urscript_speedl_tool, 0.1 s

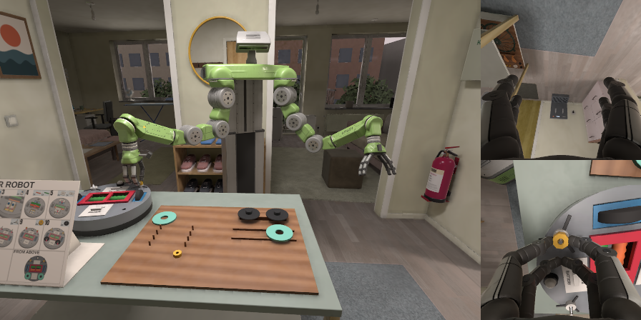R -472 410 962, 0 100 -1, 0 -1 -100, 20, tips 18 -18 147, 18 18 147, -18 6 144, -18 -6 144. L 671 433 1084, 1 90 -44, 100 0 3, 126, tips 18 74 147, 18 -74 147, -18 -74 147, -18 74 147. Base. Camera 506, 0 31 95, 100 1 0

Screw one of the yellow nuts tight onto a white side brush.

speedl(in_tool([0.000, -0.037, -0.002, -0.07, -0.05, 1.92]), a=5) # right
rq_move(244) # right
set_thumb([0.000, 0.000, 0.000]) # right
set_index([0.000, 0.000, 0.000]) # right
set_middle([0.000, 0.000, 0.000]) # right
set_ring([0.000, 0.000, 0.000]) # right
speedl(in_tool([0.000, 0.000, 0.000, 0.00, 0.00, 0.00]), a=5) # left
rq_move(0) # left
set_thumb([0.000, 0.000, 0.000]) # left
set_index([0.000, 0.000, 0.000]) # left
set_middle([0.000, 0.000, 0.000]) # left
set_ring([0.000, 0.000, 0.000]) # left
set_base([0.000, 0.000, 0.00])
